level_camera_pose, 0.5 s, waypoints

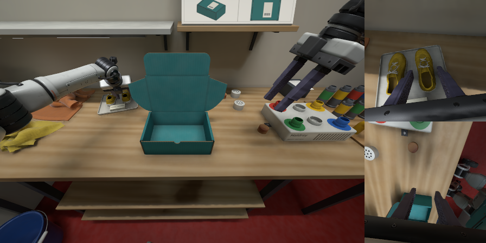R 278 209 323, -31 95 0, 1 0 -100, 50. L -327 373 637, -17 79 59, 96 0 28, 63. Base. Head 8 42. Camera 1210, 0 67 74, 100 0 0
R570552331469595500501500400050 L418593409483579559596500528063 B500500500 E500500

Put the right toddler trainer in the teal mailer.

R570552331469595500500500400050 L418596410483579559596500528032
